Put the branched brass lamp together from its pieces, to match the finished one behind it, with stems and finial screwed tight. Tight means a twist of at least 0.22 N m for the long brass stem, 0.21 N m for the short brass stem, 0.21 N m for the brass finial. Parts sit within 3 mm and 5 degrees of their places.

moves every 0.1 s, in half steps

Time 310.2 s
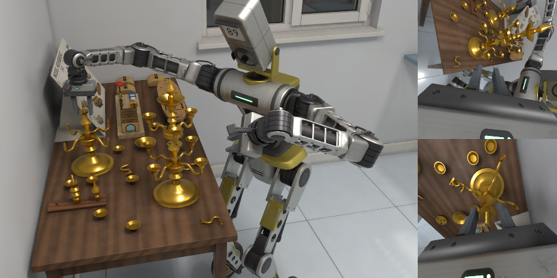C530 R380682616500600500400500497043e430640667 L514653510449561561515436575024e604651498

R500498500500392500500
R500500500500392500500
R500500500500392500500
R500500500500394500500e500496498
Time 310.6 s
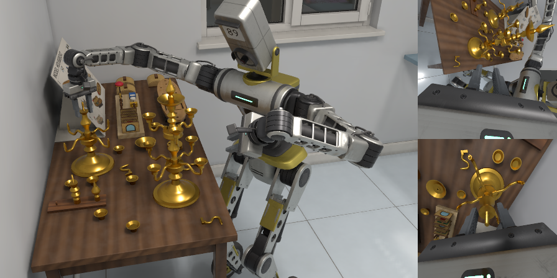C530 R380681616500600500433500426043e430641667 L514653510449561561515436575024e604651498

R500500500500394500500
R500500500500392500500
R500500500502392500500
R500500500500400500500
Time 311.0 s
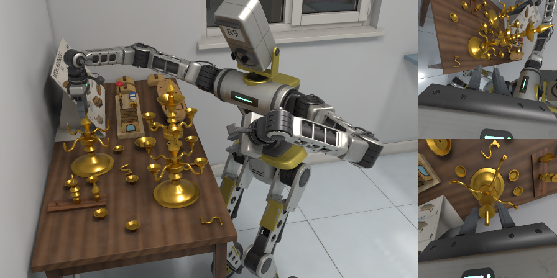C530 R380682616500600500506500400043e430641667 L514653510449561561515436575024e603651498

R500500500500436500500
hold
R498500500500496500500
hold
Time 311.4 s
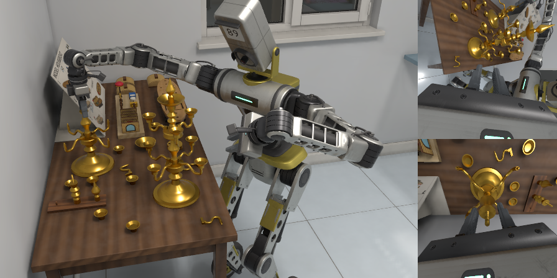C530 R380682616500600500543500410043e430642667 L514653510449561561515436575024e603651498

hold
R502500498500546500460
R502500500500590500460e502490502
R500500500500606500467
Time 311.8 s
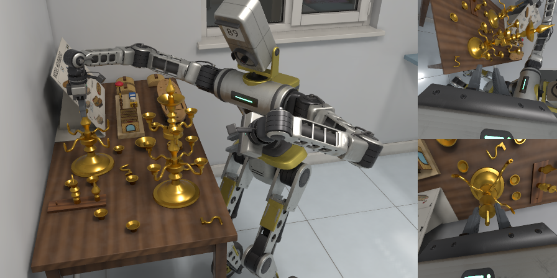C530 R380682616500600500512500401033e430641667 L514653510449561561515436575024e603651498

R500500500500608500500
R500500498500608500500
R500500498500608500500
R500500498500608500500
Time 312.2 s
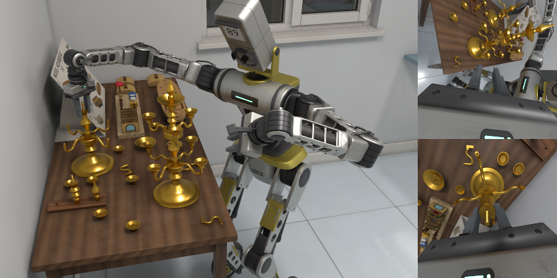C530 R380682617500600500437500422033e430641667 L514653510449561561515436575024e604651498

R500500498500608500500
R500500498500608500500e502494500
R500500498500608500500
R500500496500608500500
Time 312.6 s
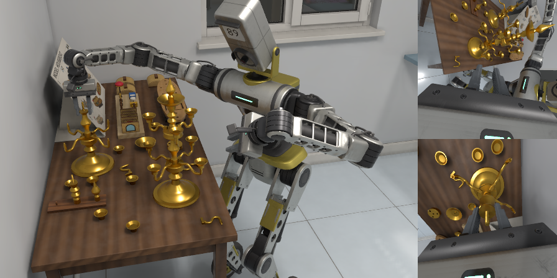C530 R380682617500600500400500491033e430640667 L514653510449561561515436575024e604651498

R500500496500608500500
R500500496500608500500
R498500496498608500500e502496502
R498500496498606500500
